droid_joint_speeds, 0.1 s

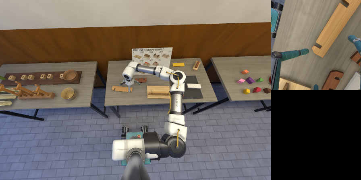R joints 101 18 -108 84 -82 75 -109, 548 22 74, 4 -1 -100, 99 -13 4, 145, tips 0 -29 200, 90 52 197, -90 52 196. Torso joints 337. Base. Camera 80 -9 1021, 43 -2 -90, -5 -100 0

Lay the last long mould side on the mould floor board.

[-0.27, -0.56, 0.09, -0.89, 0.24, 0.15, -0.30, 0.17, 0.000, 0.000, 0.000, 0.000, 0.000, 0.000, 0.000, 0.000, 0.000, 0.001, 0.000, 0.000, 0.00]
